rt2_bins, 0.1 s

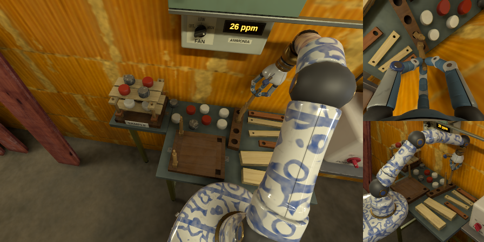R 623 15 1012, -1 26 -97, 84 53 13, 5, tips 0 -10 146, 10 6 146, -8 4 146. Base. Head 18 55. Camera 9 173 1556, 55 17 -82, 30 -95 0

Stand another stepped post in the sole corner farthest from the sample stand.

0 113 116 130 126 128 136 255 128 128 128 128 128 128 128 128 128 128 128 128 128 128
